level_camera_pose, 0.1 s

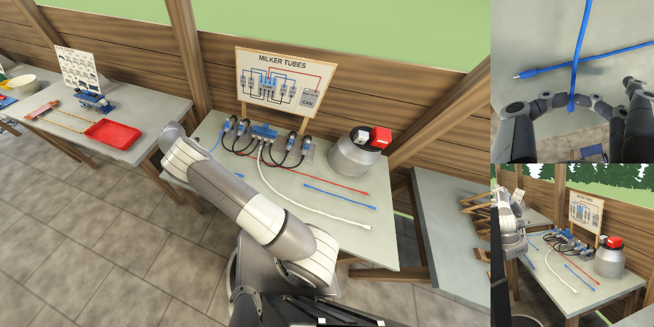R -301 818 542, 10 99 2, 79 -7 -61, 6, tips 0 -17 157, 30 98 175, 0 12 159, -30 102 173. Base. Head 2 56. Camera 863, 0 83 56, 100 0 0
R425705386510599502579493439006t500500500i500500500m500500500r500500500 B500500500 E500500

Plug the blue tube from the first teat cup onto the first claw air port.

R425705386510599502579493439000t500517490i500497501m500474483r500496502
